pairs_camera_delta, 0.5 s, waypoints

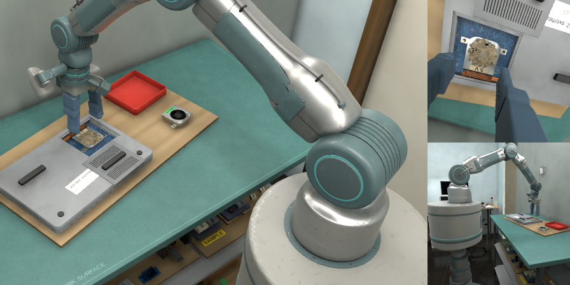R -326 -38 1394, -14 78 61, -57 44 -70, 59. Base. Camera 1818, 9 -73 -67

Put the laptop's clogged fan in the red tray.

position x=-4 y=+34 z=+29 rotation rx=+0.3 ry=-0.2 rz=+0.3 | base forward=+0 left=+0 turn_left=+0.0
